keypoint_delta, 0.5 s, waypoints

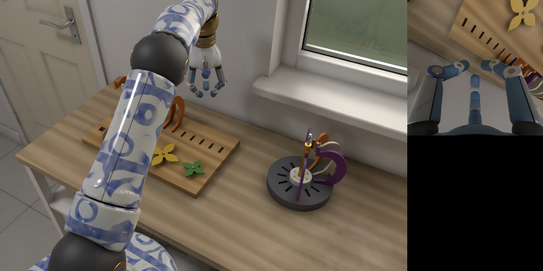R -5 622 861, 2 100 1, -88 2 47, 24, tips 0 -20 147, 17 10 147, -17 10 147. Base. Camera 816, -1 68 73, 100 2 0

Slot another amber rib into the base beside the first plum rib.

R409513538500501497495500507i499501500m500500500 B500500500
